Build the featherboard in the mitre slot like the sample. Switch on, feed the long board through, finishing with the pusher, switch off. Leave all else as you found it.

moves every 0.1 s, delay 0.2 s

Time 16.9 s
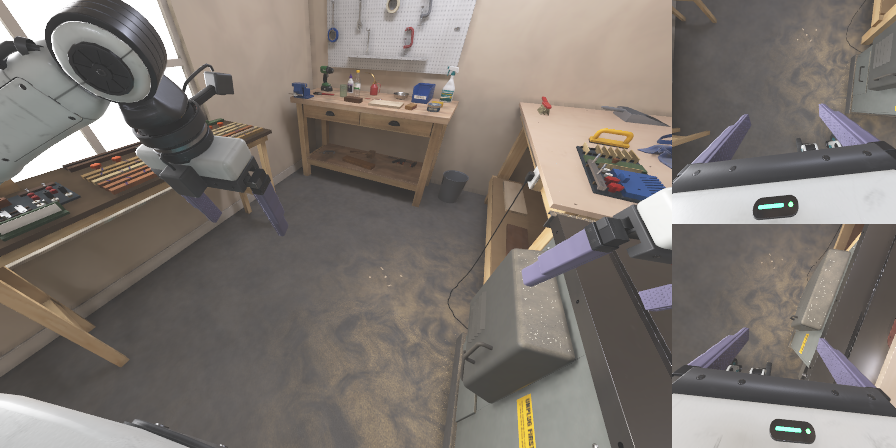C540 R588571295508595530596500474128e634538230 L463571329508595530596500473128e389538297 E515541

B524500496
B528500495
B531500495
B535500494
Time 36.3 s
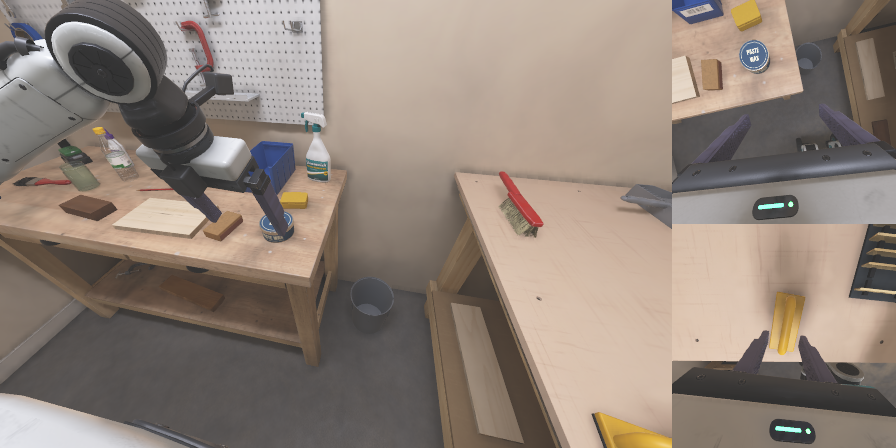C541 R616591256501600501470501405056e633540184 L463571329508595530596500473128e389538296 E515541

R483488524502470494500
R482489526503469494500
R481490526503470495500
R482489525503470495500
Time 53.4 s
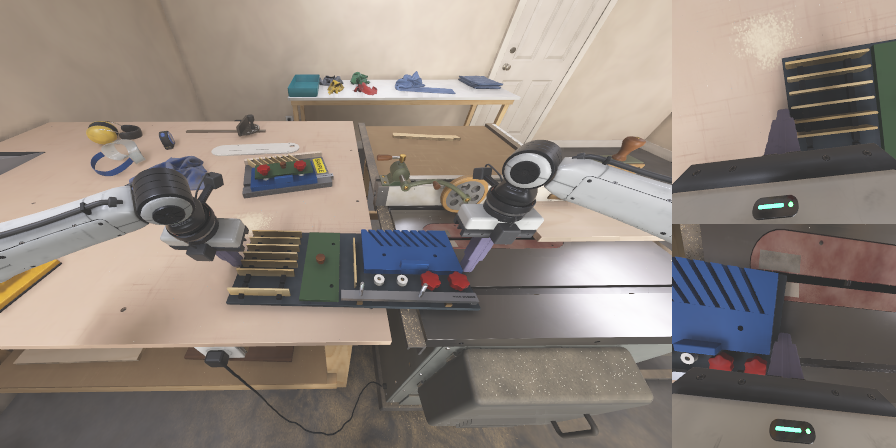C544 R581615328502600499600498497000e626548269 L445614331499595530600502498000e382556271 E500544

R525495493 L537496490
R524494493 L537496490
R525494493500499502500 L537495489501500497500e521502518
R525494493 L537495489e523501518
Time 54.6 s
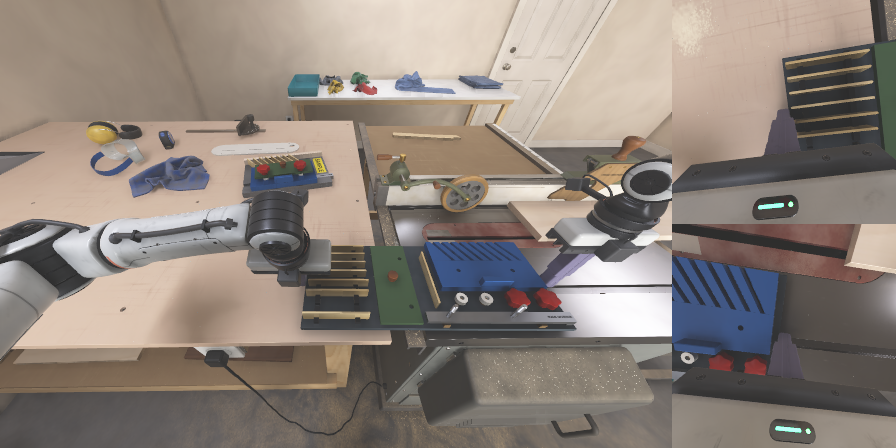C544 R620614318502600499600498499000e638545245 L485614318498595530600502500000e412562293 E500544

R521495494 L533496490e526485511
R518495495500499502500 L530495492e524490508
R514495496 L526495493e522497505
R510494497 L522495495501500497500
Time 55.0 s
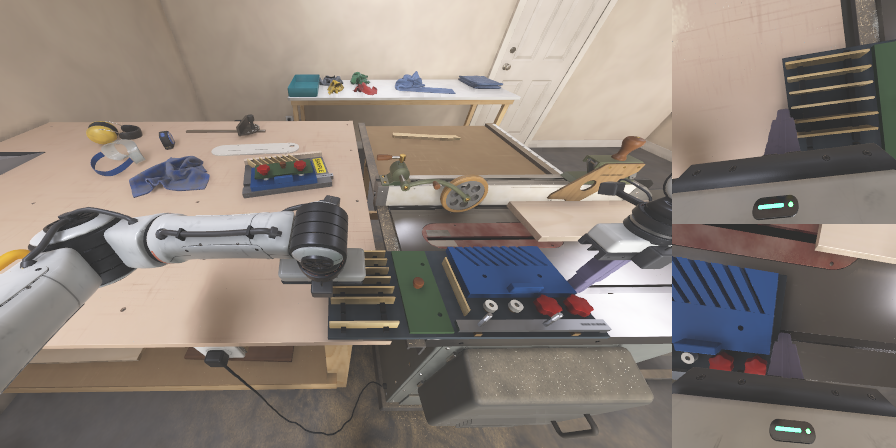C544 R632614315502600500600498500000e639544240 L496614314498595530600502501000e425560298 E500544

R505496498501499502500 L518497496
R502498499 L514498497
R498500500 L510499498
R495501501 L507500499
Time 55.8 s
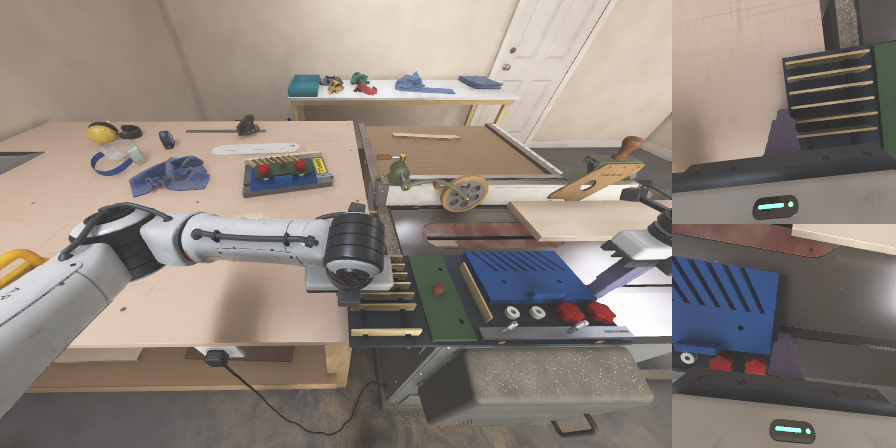C544 R642616313502600500600498501000e639543238 L507615311498595531600502502000e434560300 E500544

R500501501 L500500500
R505498501 L494497500
R507489501 L492487500e490483502
R505477500 L494475500e493470505
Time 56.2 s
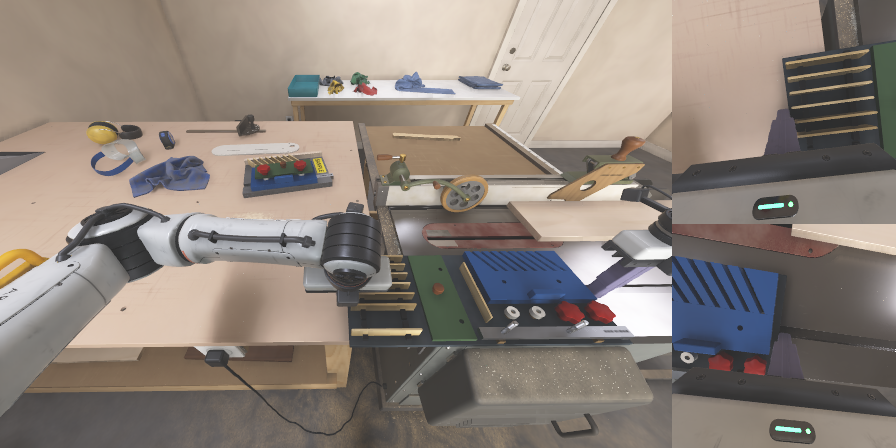C544 R642616313501600500600499501000e639543238 L506615311499595531600500501000e433560299 E500544

R501468499 L494467500e492461505
R496464500 L490464501e491466502
R482467501502500500500 L476466502e477468497
R466472502504500500500 L462471502e461468490
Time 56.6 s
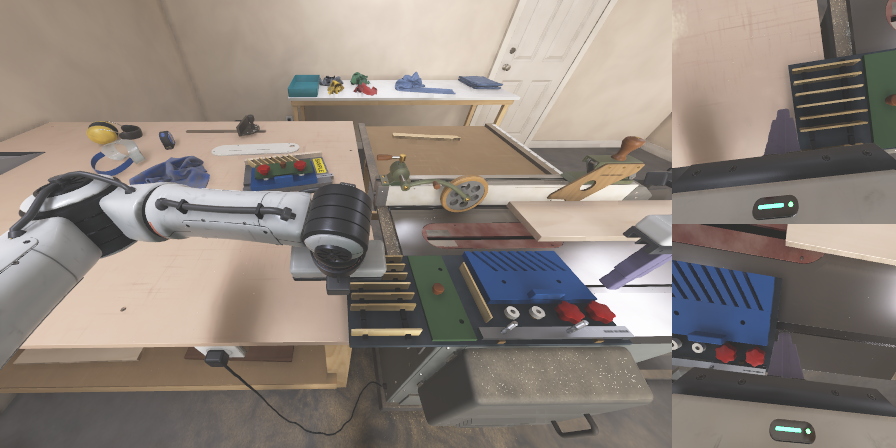C544 R644605313500600500600500501000e639542238 L503604311500595531600500501000e429549301 E500544

R454476502505500500500e501497495 L451474502e450478483
R447478502506500500500 L446475503e445487477
R443479502507500501500 L443477504e446493472
R443481502506500501500 L443478504e448495467
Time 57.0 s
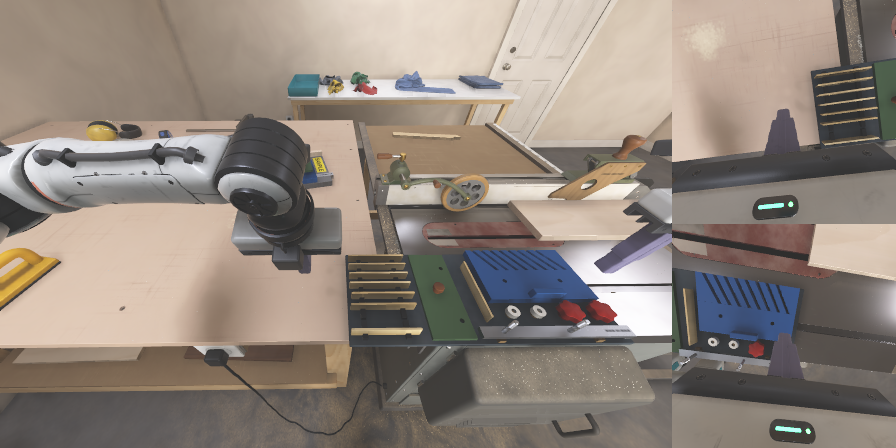C544 R628593314501600507600499501000e640541237 L485591312500595531600499501000e413537297 E500544

R444480503506500501500 L444477504
R443480503506500501500 L444477504
R443479503507500501500 L444477504
R444479503507500501500 L447479503
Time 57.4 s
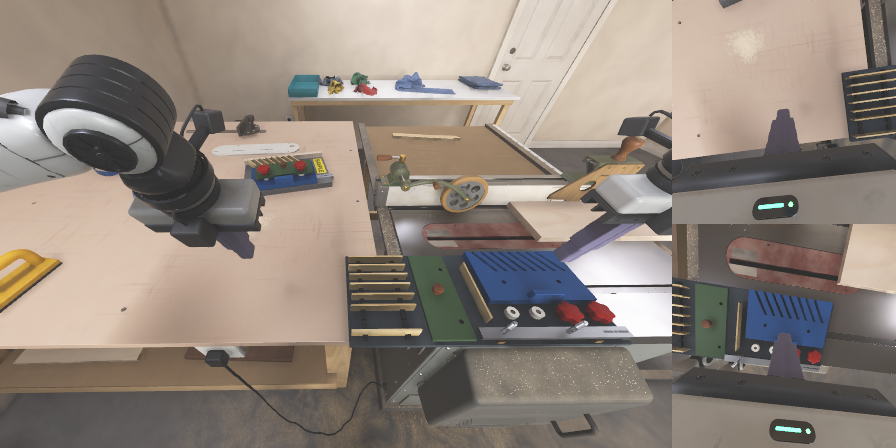C544 R603585315501599517600499501000e639540240 L461581314501595531600499501000e390534282 E500544

R445480502506500501500e488492534 L458483502500500501500
R448482502505500501500e485489536 L471488502
R459486502504500501500 L485494501
R472490501503500500500
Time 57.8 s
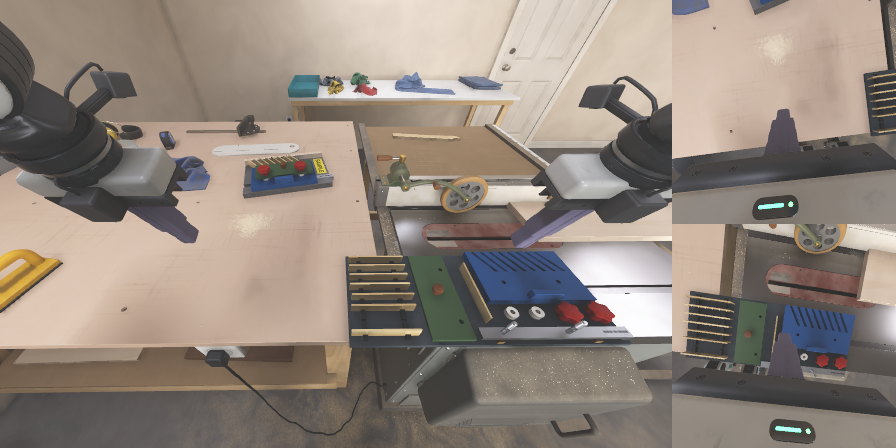C544 R581577316500597526600499501000e635538254 L442573315501595531600499501000e376534265 E500544

R486494501 L500500501500500500500
R496498501501500501500
L500500500
hold
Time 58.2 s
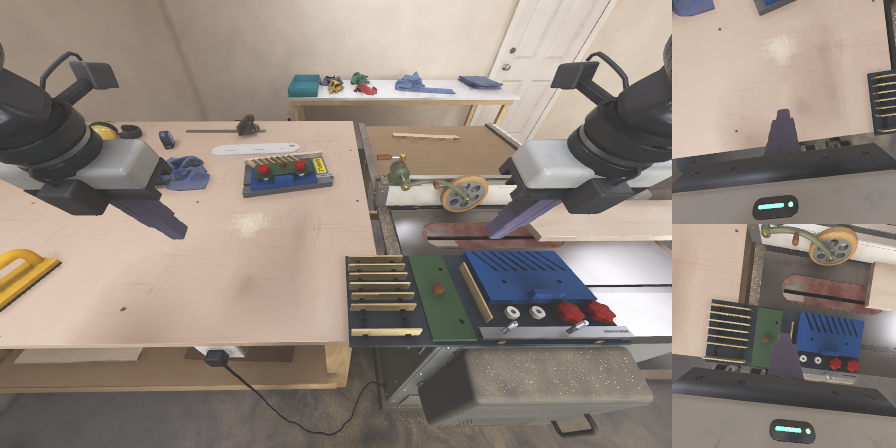C544 R568571316501595531600499500000e630535264 L438571315501595531600499500000e375534262 E500544

hold
B499500504
B498500512
B497500521
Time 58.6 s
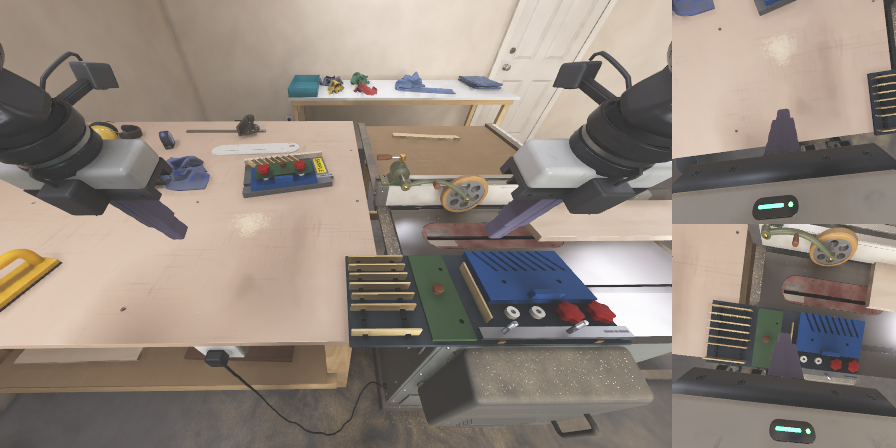C544 R568571316500595531600500501000e630535263 L438571315500595531600499500000e375534262 E500544

R499500500 B496500529
B495500537
R499500500 L499500499 B493500545
B492499552
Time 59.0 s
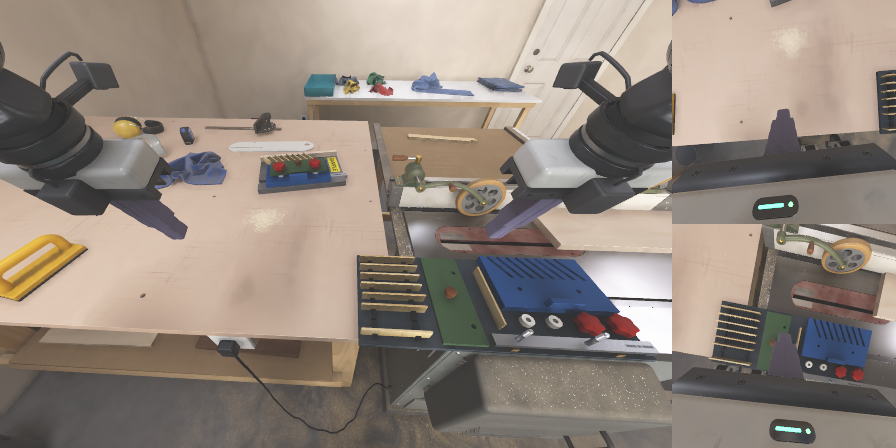C544 R568571316500595531600500501000e630535263 L438571315500595531600499500000e375534262 E500544

B492499558
B491499564
B490500569
R499500500 B489500573
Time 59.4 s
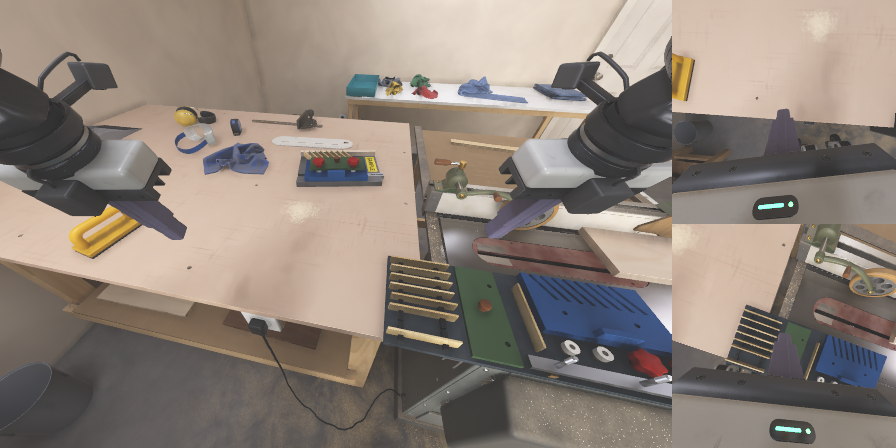C544 R568571316500595531600500501000e631535261 L437571315500595531600499500000e376534266 E500544

B489499576
B488499579
B488499581
B488499581
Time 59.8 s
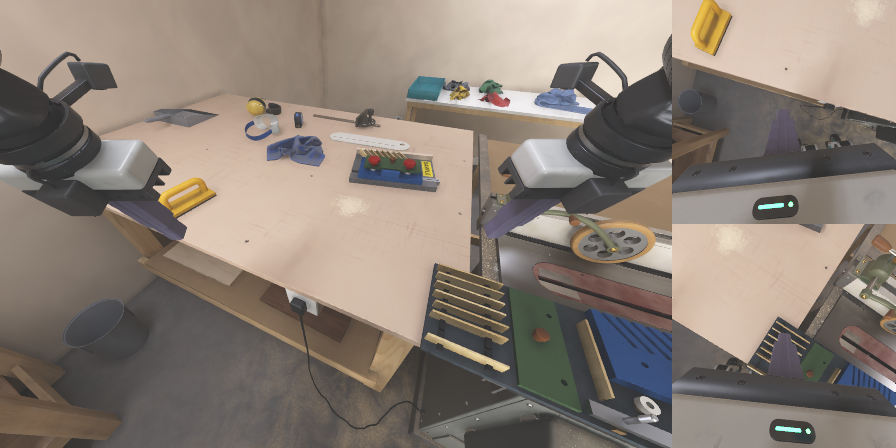C544 R568571317500595531600500501000e630535264 L437571315501595531600499500000e375534262 E500544

R499499500 L499500499 B489499581
B489499580
L500500500 B489499578
B489499574
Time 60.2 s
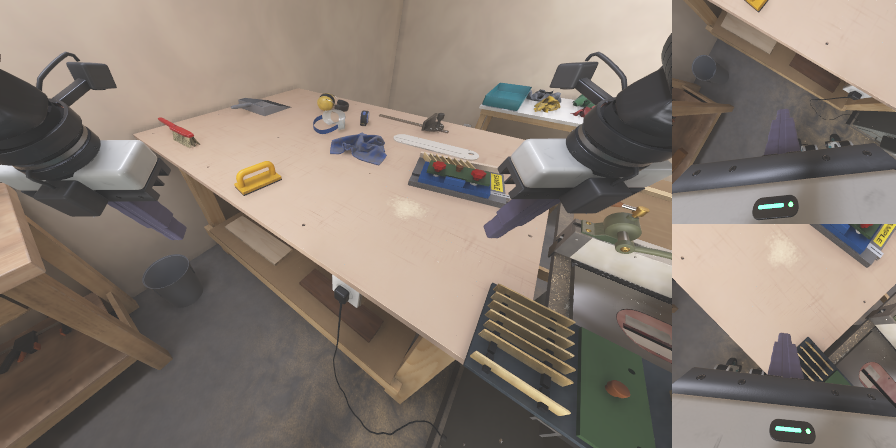C544 R568571317500595531600500501000e630535264 L437571315501595531600499500000e374534262 E500544

B489500570
B490500566
B491499561
R501500500 B492499555
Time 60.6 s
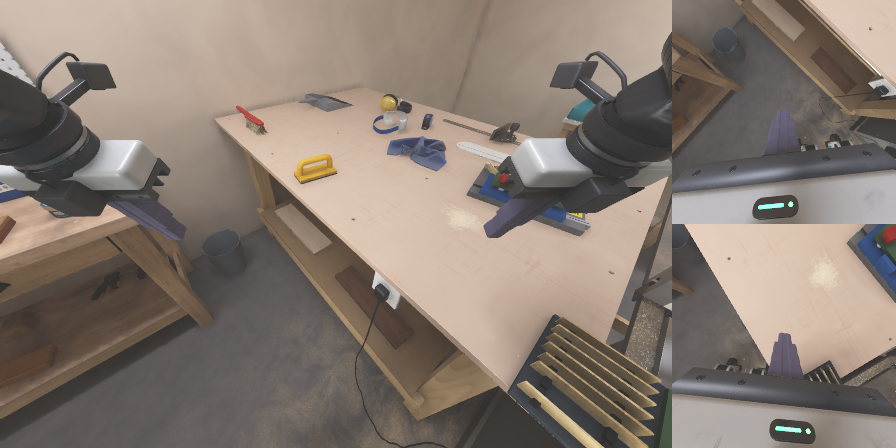C544 R568571317500595531600500501000e630535264 L437571315501595531600499500000e374534262 E500544

L502500501 B493500548
B495500541
B496500533
R501501500 B496500524
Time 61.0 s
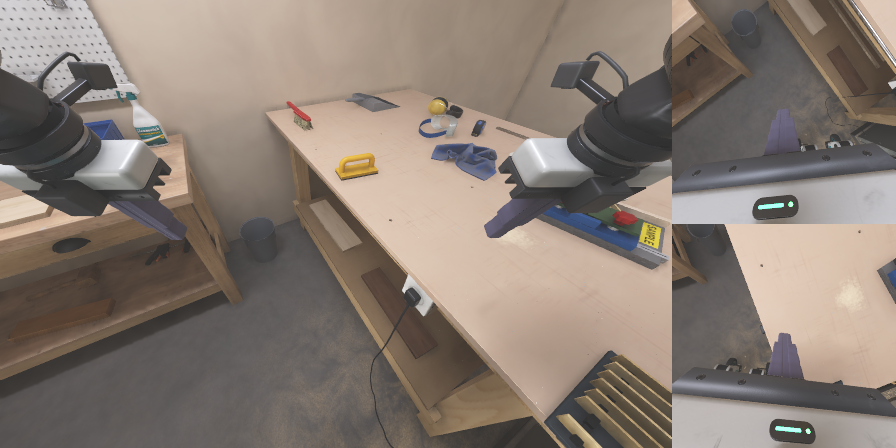C544 R568571317500595531600500501000e631535262 L438571315501595531600499500000e375534264 E500544

B497500516
R501500499 L501500500 B499500508
B496500500
B487500492
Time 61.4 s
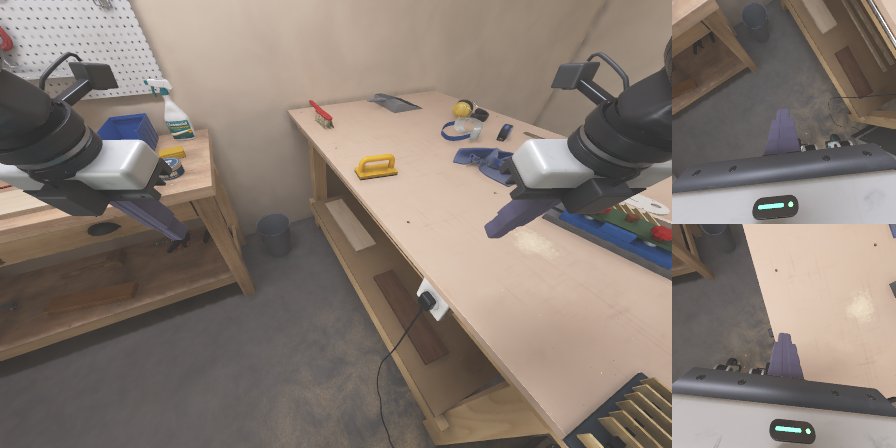C544 R568571316500595531600500501000e630535264 L438571315501595531600499500000e375534263 E500544

B475500485
B463501480
B453501475
R500499498 L500499499 B445501470
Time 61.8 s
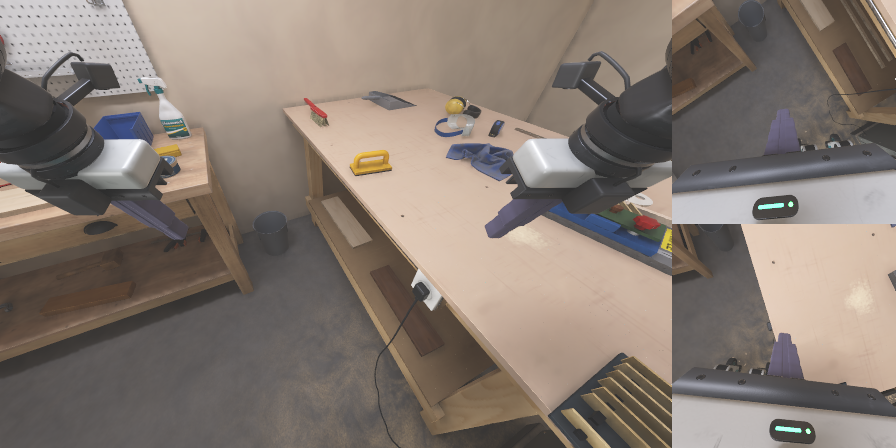C544 R568572316500595531600500501000e630535266 L438572315500595531600499500000e374534263 E500544

B440502467
B437502465
B437502465
R500500500 B438502466
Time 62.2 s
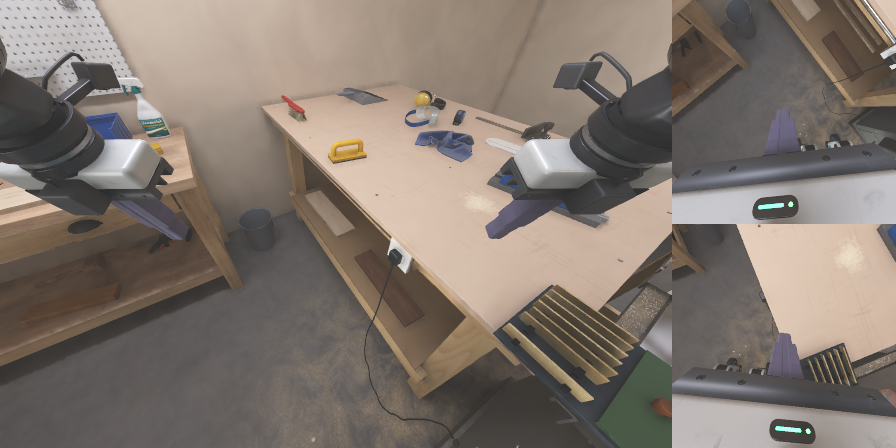C544 R568571316500595531600500501000e629535269 L438571315500595531600500500000e374534264 E500544

B442502468
B447502471
B455501475
B465501480
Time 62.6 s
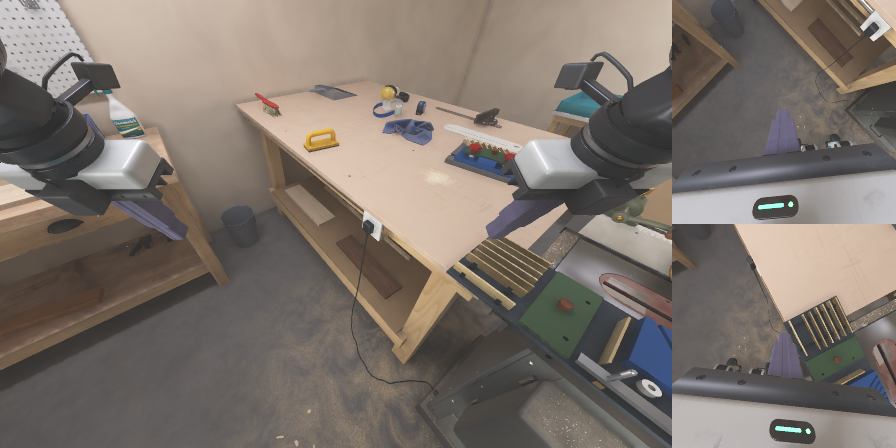C544 R568571316500595531600500501000e630535268 L438571316500595531600500501000e374534264 E500544

B477500487
R499501503 B489500493
B499500495
B507500488
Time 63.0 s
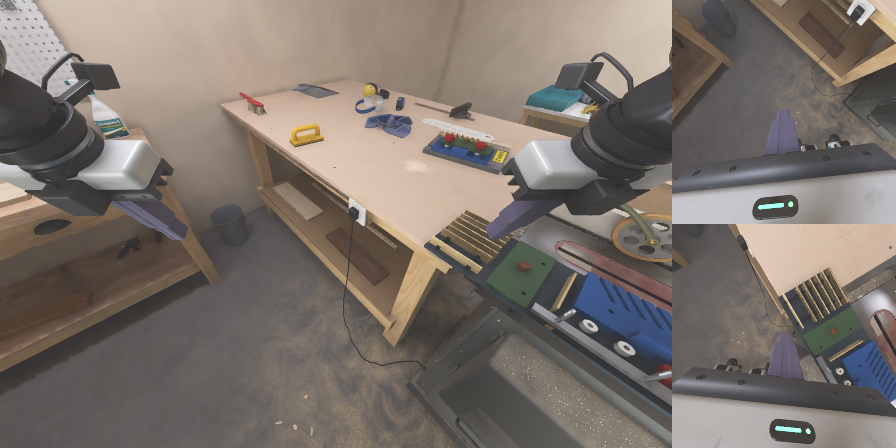C543 R568571316500595531600500501000e630535264 L438571316500595531600500500000e375534263 E500544

B512500476
R501500500 B517499464
B522499453
R501500500 L501500501 B526499444
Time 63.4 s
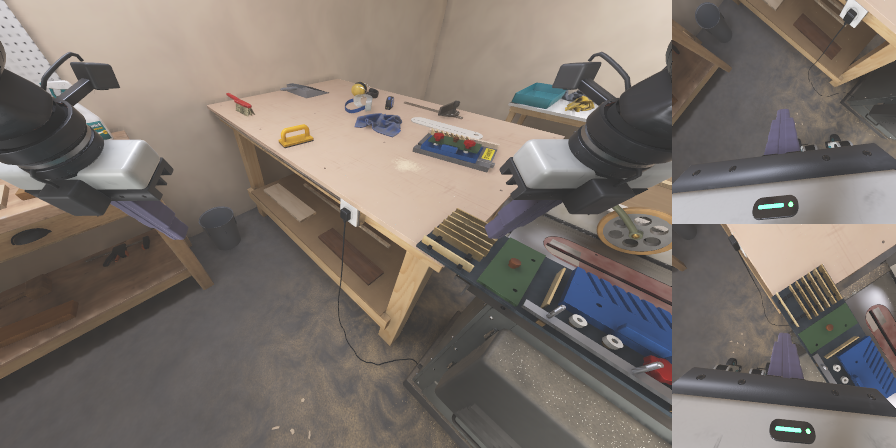C544 R568571316500595531600500501000e630535265 L438571315501595531600499500000e374534260 E500544

R501501500 B530498436
B533498430
B534498426
L501500501 B535497424
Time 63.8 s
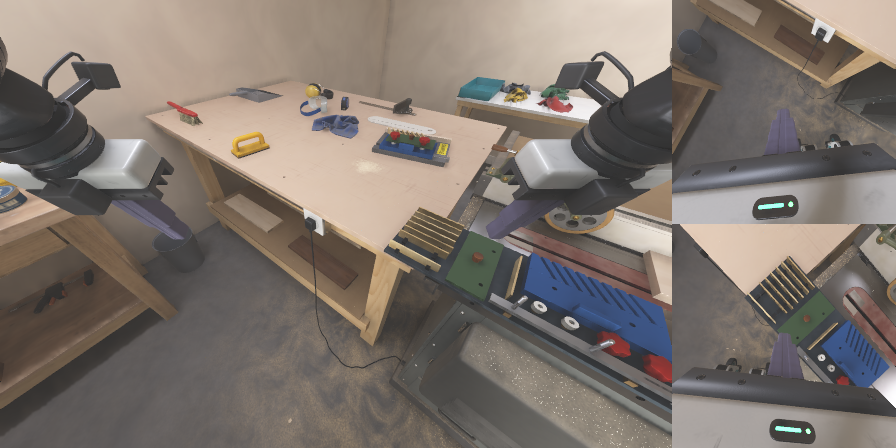C544 R568571316500595531600500501000e629535265 L438571316501595531600499500000e374534257 E500544

B536497424
L501500500 B535497426
B533498430
B530498435
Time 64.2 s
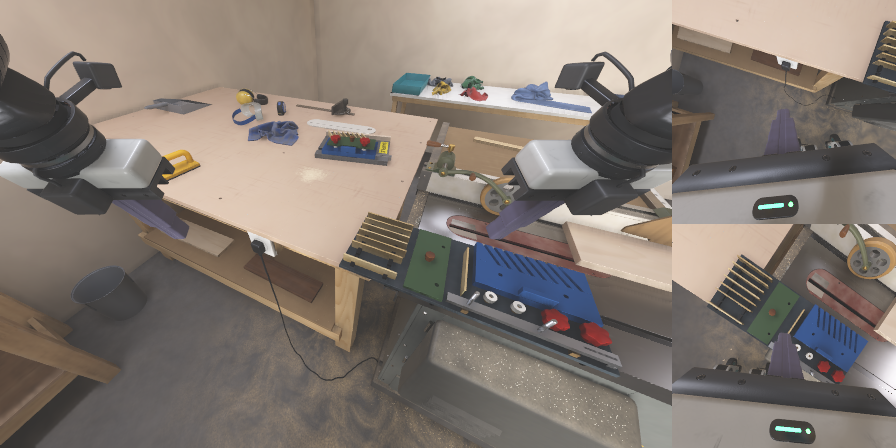C544 R568571316500595531600500501000e629535265 L438571316500595531600499500000e374534257 E500544

B526499443
B522499453
B517499463
L499499499 B512499474
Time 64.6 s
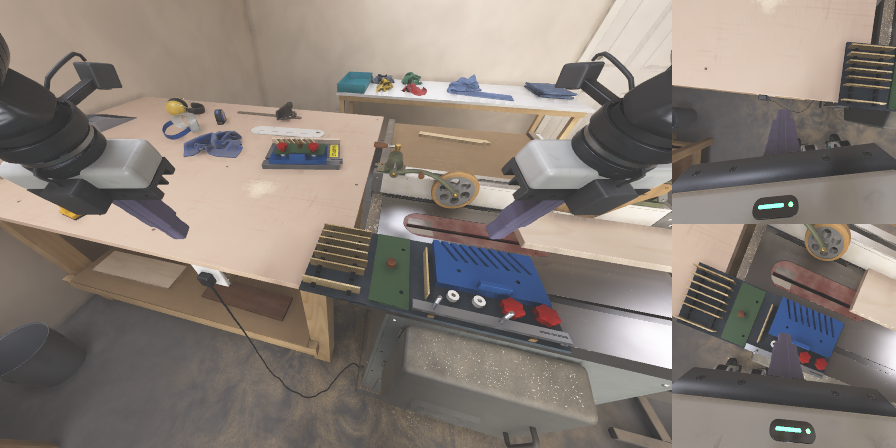C544 R568571316500595531600500501000e629535264 L438572316500595531600500500000e374534259 E500544

R500500500 B506500487
R499499500 L498500498
R498499500
hold
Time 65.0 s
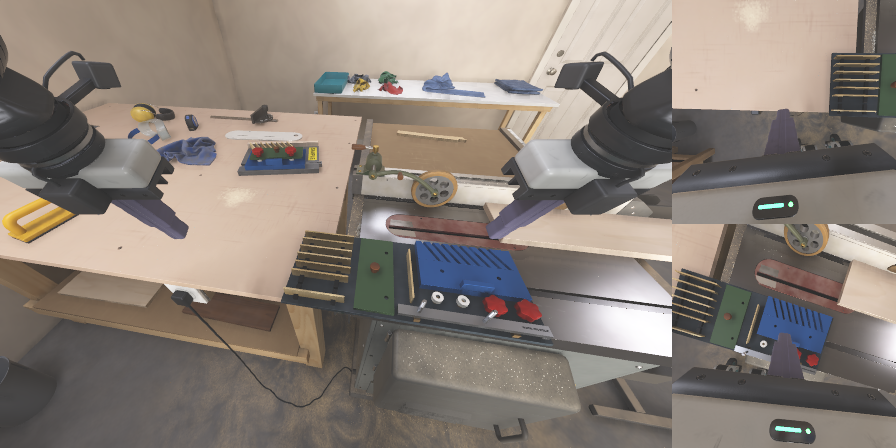C544 R568572316500595531600500501000e630535263 L438571315500595531600500500000e375534263 E500544

hold
hold
L500500500
hold
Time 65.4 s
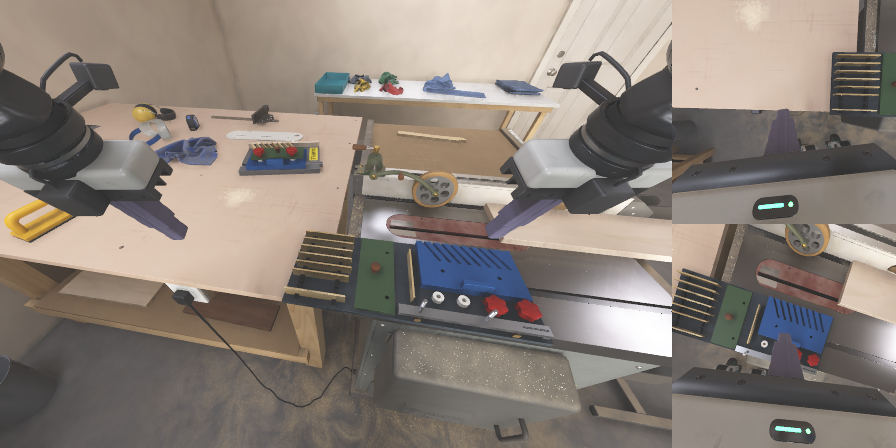C544 R568571316500595531600500501000e630535264 L438572315500595531600499500000e374534262 E500544

hold
R502509493497502500530
R503519484493503501500
R505529476489505501500
R506536470487507501500
R506538468486507501500
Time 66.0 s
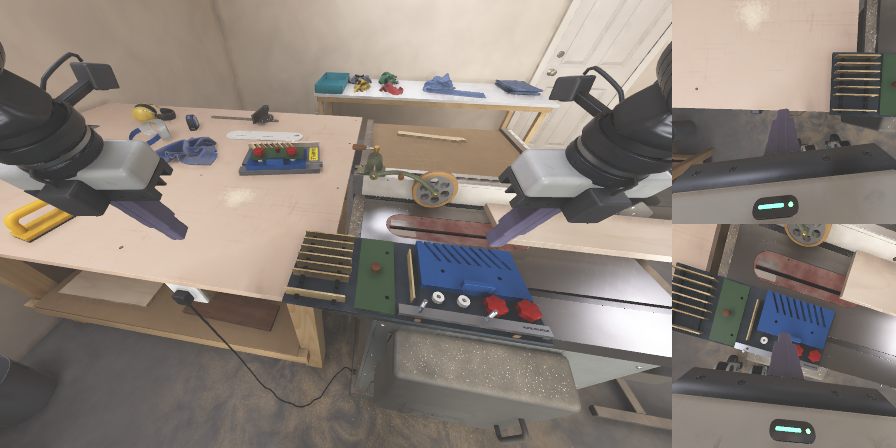C544 R569575313500596526600500498003e631536262 L438572315500595531600499500000e375534262 E500544

R506536470487506501500
R504527477490505501500
R503518484493504501500
R501509492496502500500
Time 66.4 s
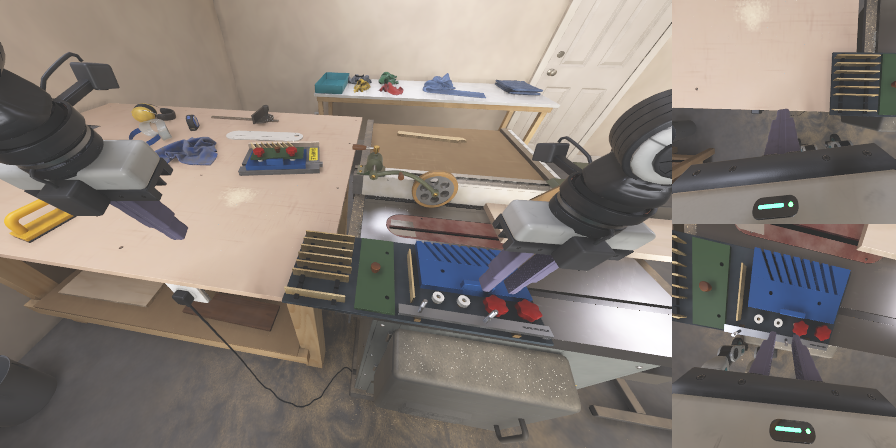C544 R571591300500600507599500488030e634541257 L438572315500595531600499500000e375534262 E500544

hold
hold
hold
hold
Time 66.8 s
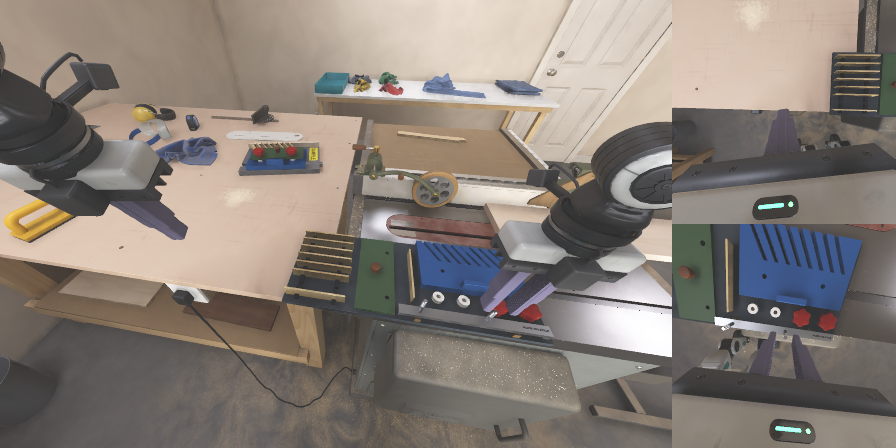C544 R572596296500600500599500485030e634543256 L438572315500595531600499500000e375534262 E500544

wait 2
R502512499
R503524498
R502527498
R501524499
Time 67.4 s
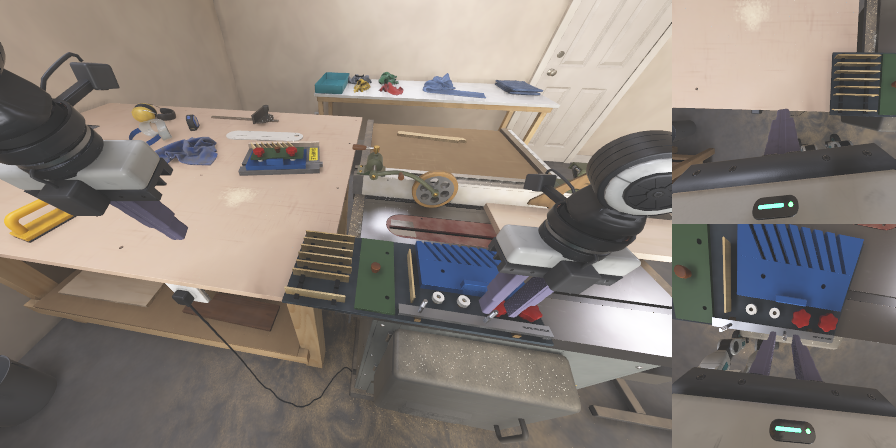C544 R573600295500600500599500485030e635543255 L438572315500595531600499500000e375534262 E500544

R500514500
R500504500
hold
hold
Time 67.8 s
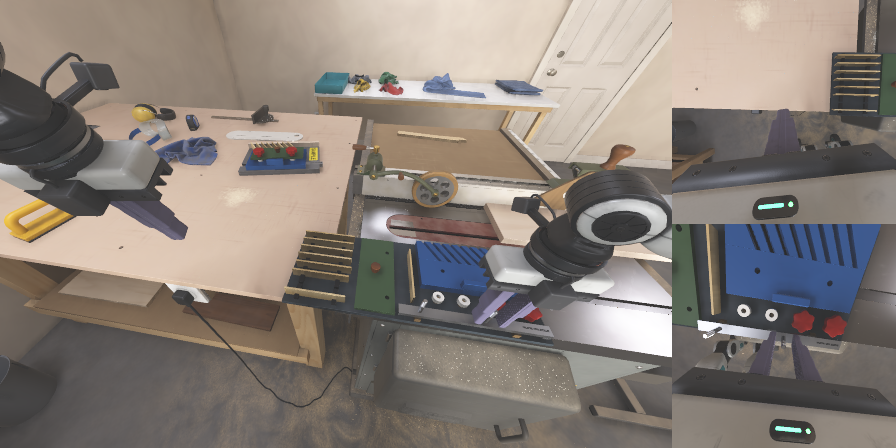C544 R573608295500600500599500485030e635546253 L438572315500595531600499500000e375534262 E500544

R500500500500500501470
hold
hold
hold
hold
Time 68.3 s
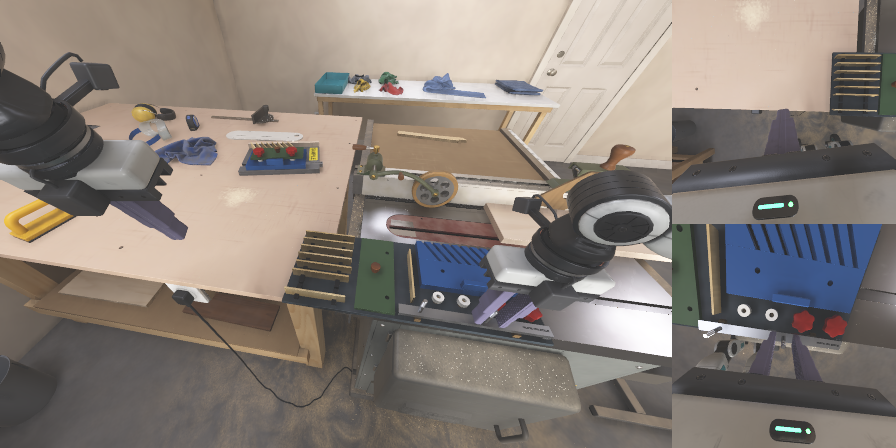C544 R573608295499600500599501485022e635546253 L438572315500595531600499500000e375534262 E500544

hold
R500493500
R502480500
R514476502
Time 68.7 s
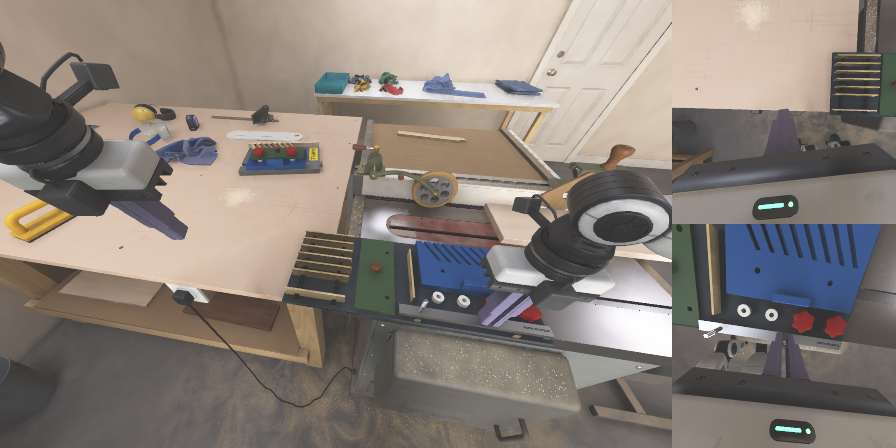C544 R573608295500600500599500485007e635546253 L438572315500595531600499500000e375534262 E500544

R534483505
R550493507
R560498508
R564499509500501499500
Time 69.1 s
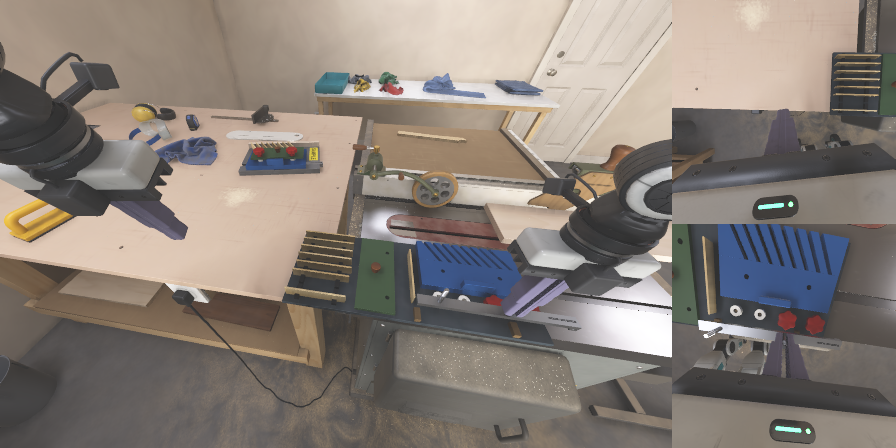C544 R580600296499600500599501485007e637543248 L438572315500595531600499500000e375534262 E500544

R564499509
R564500509
R565500508
R565500508
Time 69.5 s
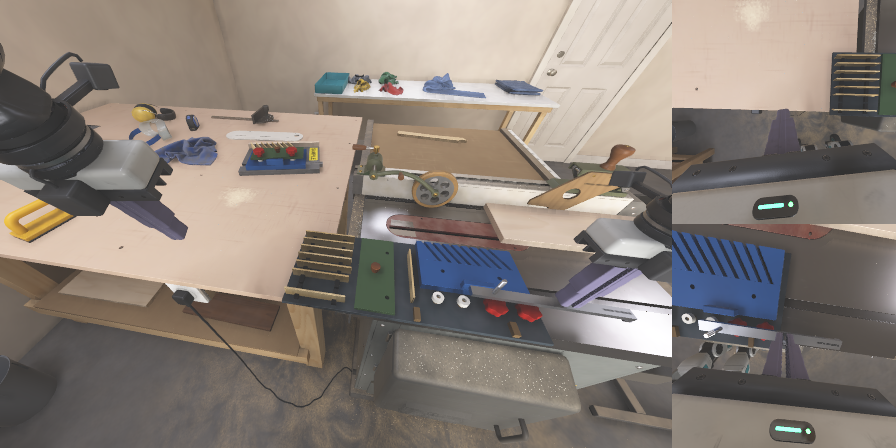C544 R611600300499600499599501484007e640541233 L438572315501595531600499500000e375534262 E500544

R565500509
R564500510
R562500510
R552502508
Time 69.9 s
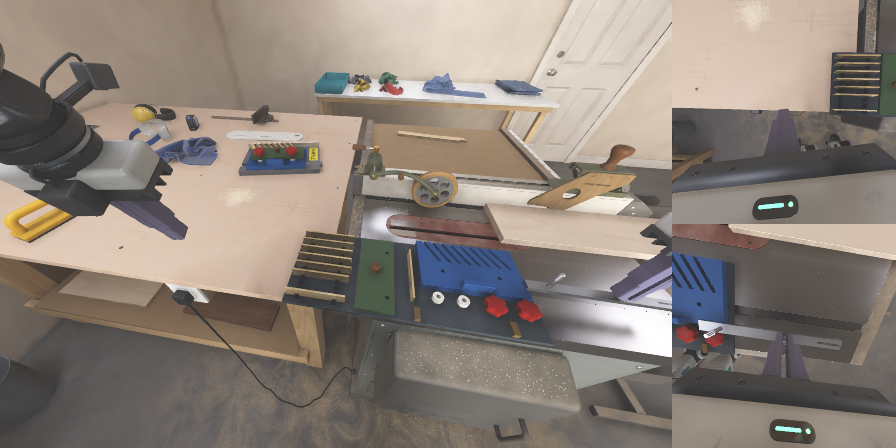C544 R636600303499600499599501484007e640540229 L438572315500595531600499500000e375534262 E500544

R536504505
R519504504
R507502502
hold
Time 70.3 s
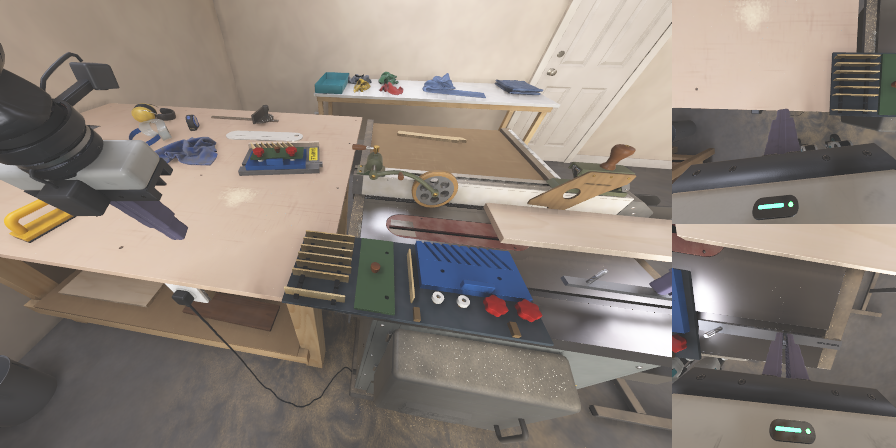C544 R659601306499600500599501484007e640541234 L438572315500595531600499500000e374534262 E500544

hold
hold
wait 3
R500507501504500500500
R500514500507499499500
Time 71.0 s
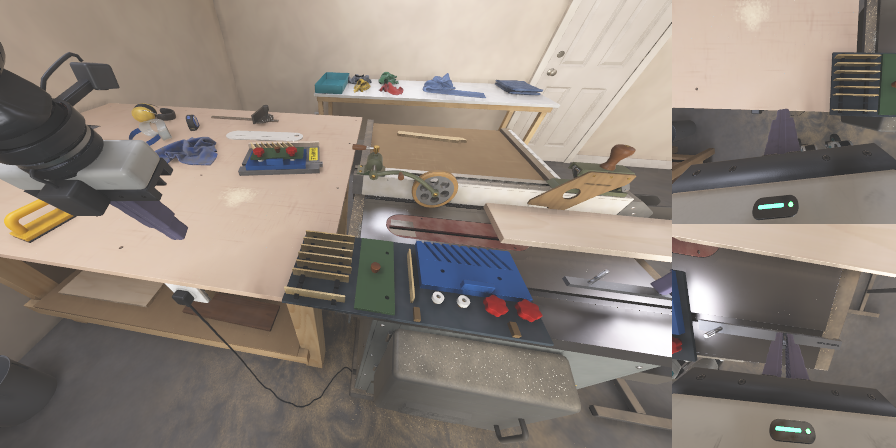C544 R660601307500600500599500484007e640541235 L438572315500595531600499500000e375534262 E500544

R500516498508499499500
R500516499508500499500
R500513500506500499500
R500510499503500500500
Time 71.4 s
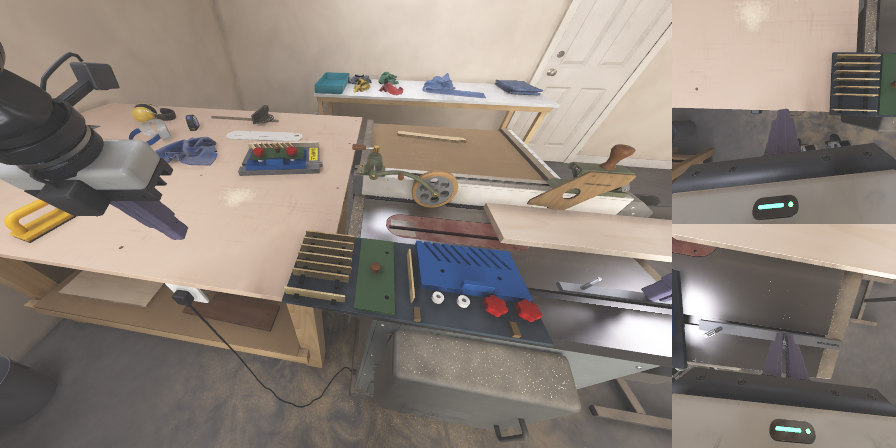C544 R660607307501600510599500485007e640540229 L438571315500595531600499500000e375534262 E500544

R499509499
R500508499
R500504500
R500501499
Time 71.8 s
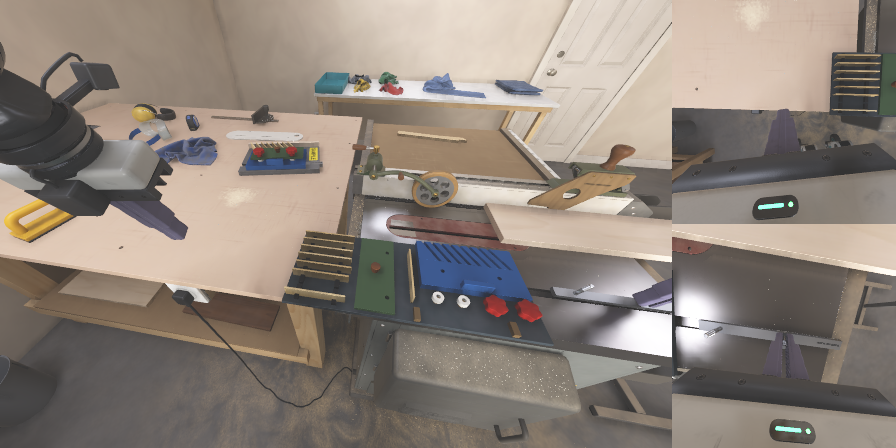C544 R660612306502599514599500485007e640539225 L438572315500595531600499500000e375534262 E500544

R500501498
R500501498
R499500498499500500500
R499501499498500500500
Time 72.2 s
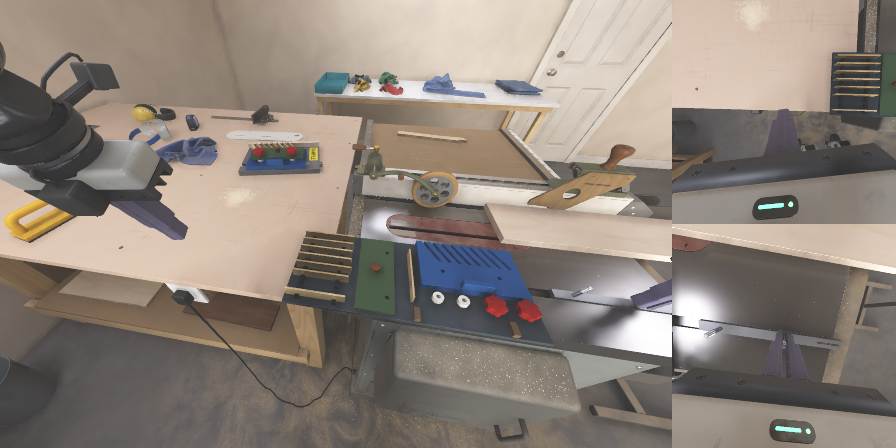C544 R660613306502599514599500485007e640539224 L438572315500595531600499500000e375534262 E500544

R500502500495500501500
R501503501492500501500
R500503501491500501500
R499503502493500501500
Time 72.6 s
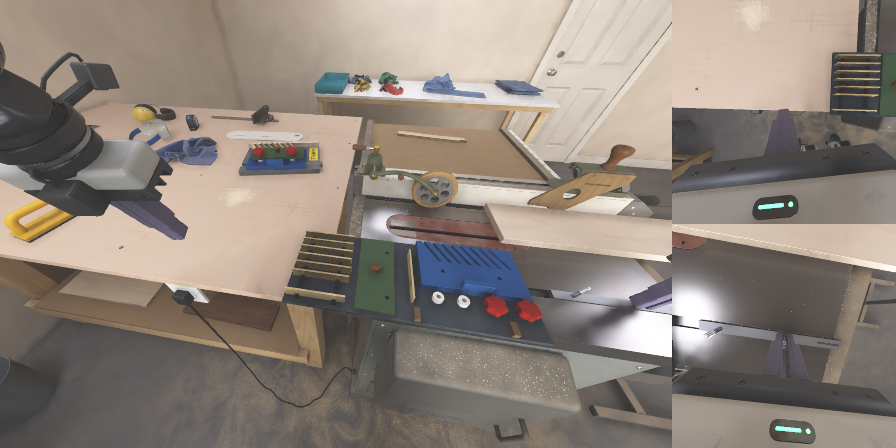C544 R660614306501599511599500485007e641540227 L438572315500595531600499500000e375534262 E500544

R498501502
R496501502
R496501501500500500500
R496501501
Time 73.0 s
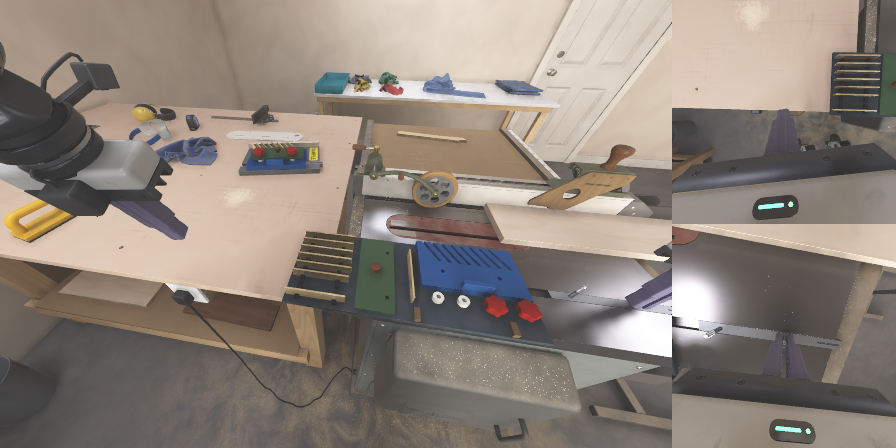C544 R660615307500600500599500485007e640543234 L438572315500595531600499500000e375534262 E500544

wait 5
R497501501500500500523
hold
hold
hold
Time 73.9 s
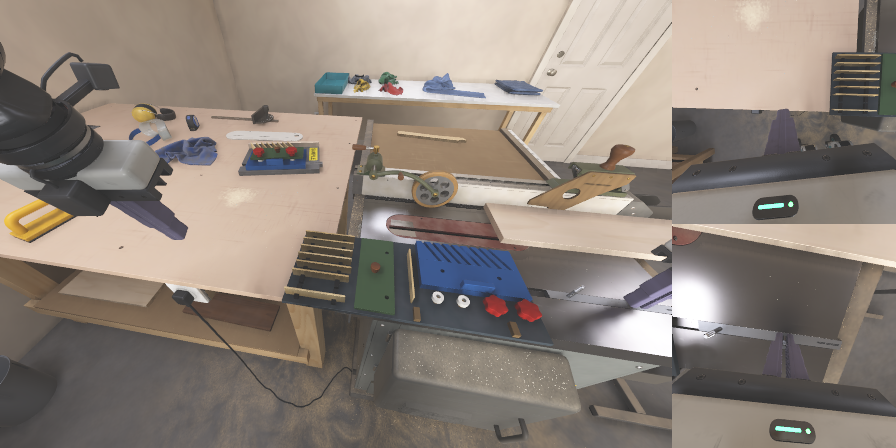C544 R659615307500600500599500485007e640543234 L438572315500595531600499500000e374534262 E500544

hold
hold
hold
hold
R500493500
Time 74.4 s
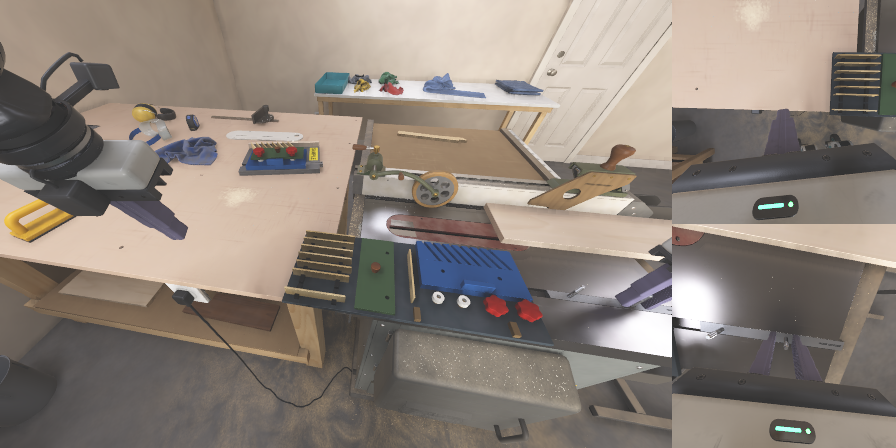C544 R658615307500600500599500485030e640543234 L438572315500595531600499500000e375534262 E500544

R500479500
R499468500
R496465500
R495473500
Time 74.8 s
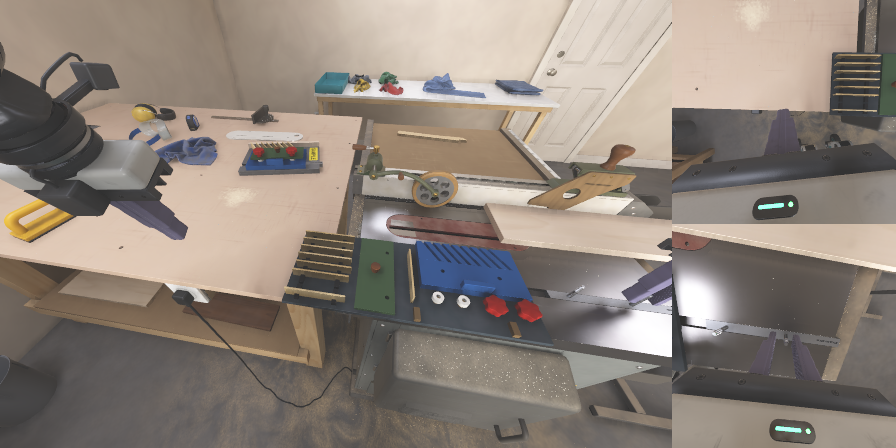C544 R658609307500600500599500485030e640542234 L438572315500595531600499500000e375534262 E500544

R497487500
hold
hold
hold
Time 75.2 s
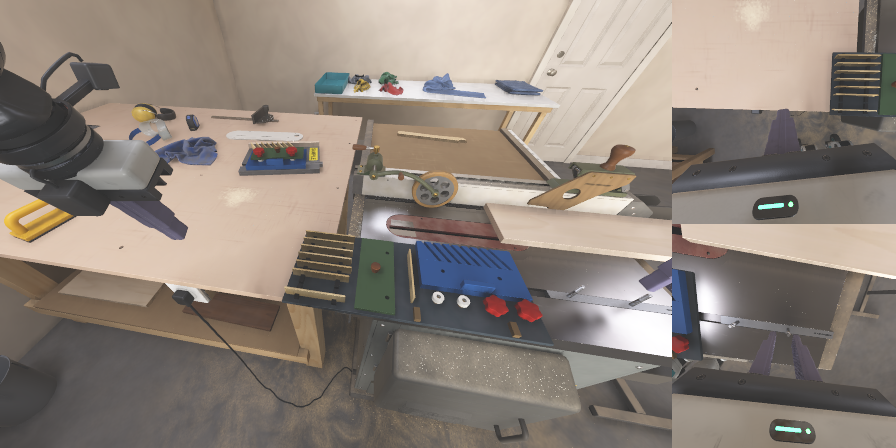C544 R657600307500600500599500485030e640541234 L438572315500595531600499500000e375534262 E500544

hold
R482496502500488500496
R462491503500476500500
R448492504500470500500
R441497504500468501500
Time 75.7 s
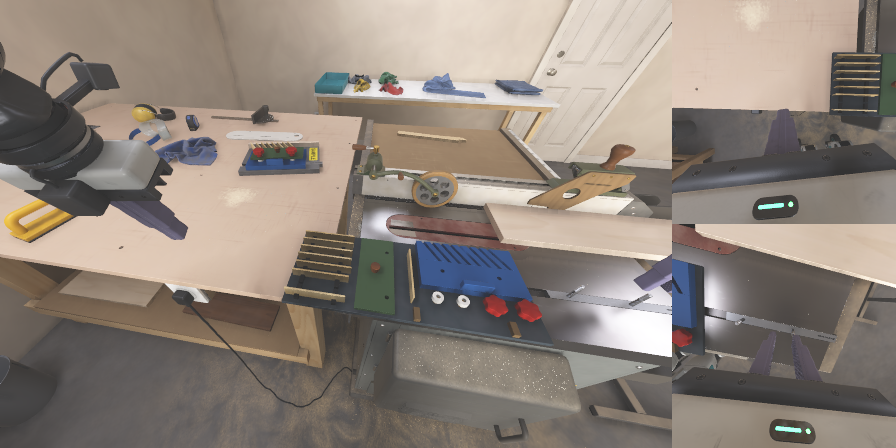C544 R654599308500600500600500492030e640541234 L438571315500595531600499500000e374534262 E500544

R438500504500467501500
R438501505500467501500
R437501505499466501500
R437500505499466501500e496504526
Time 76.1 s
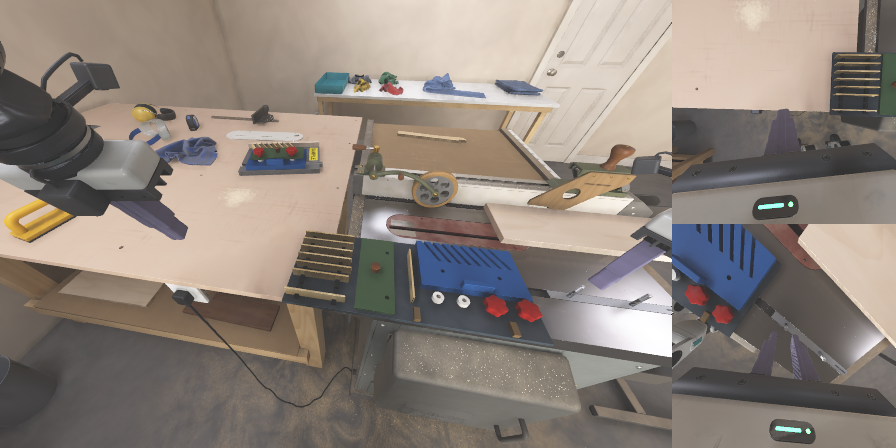C544 R629597309501600501592499538026e640542235 L438572315500595531600499500000e375534262 E500544

R437500505500467501500
R438500505500467500500
R440500504500468500500
R443500504500470501500
